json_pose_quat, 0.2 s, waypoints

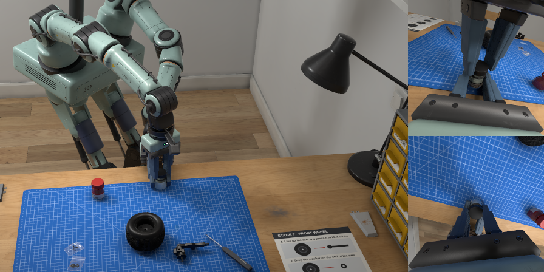R 531 -336 813, 0 0 -100, -30 -95 0, 31. L 528 -334 772, 67 -67 -34, -71 -71 0, 34. Camera 1289 -1287 1798, -45 68 -58, 81 58 5
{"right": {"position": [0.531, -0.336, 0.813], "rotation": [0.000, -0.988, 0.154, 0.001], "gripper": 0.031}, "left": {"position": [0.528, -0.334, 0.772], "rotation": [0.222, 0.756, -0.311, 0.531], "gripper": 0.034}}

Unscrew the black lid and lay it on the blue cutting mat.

{"right": {"position": [0.530, -0.335, 0.812], "rotation": [0.000, -0.995, 0.103, 0.001], "gripper": 0.000}, "left": {"rotation": [0.220, 0.756, -0.312, 0.531], "gripper": 0.000}}
